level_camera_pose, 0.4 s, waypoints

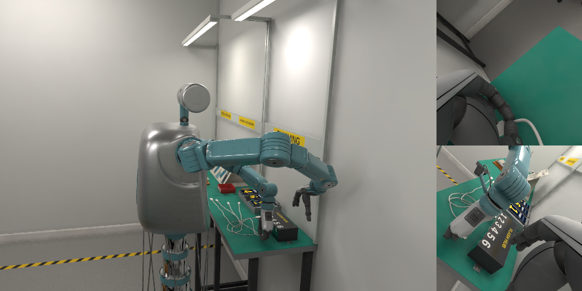R 354 495 1190, -2 99 11, -22 -12 97, 96, tips 15 -12 123, 21 106 124, 4 106 125. L 214 686 1329, -18 92 36, -22 -39 89, 0, tips 17 -39 106, 20 -53 108, 6 -44 67. Base. Camera 706, 0 19 98, 100 -2 0
R588624547498599511478488597096t500500500i500500500m500500500 L553671582482592536478461589000t500500500i500500500m500500500 B500500500

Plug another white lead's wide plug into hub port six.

L558672584480591537471459586000t502491495i502509494m500499497
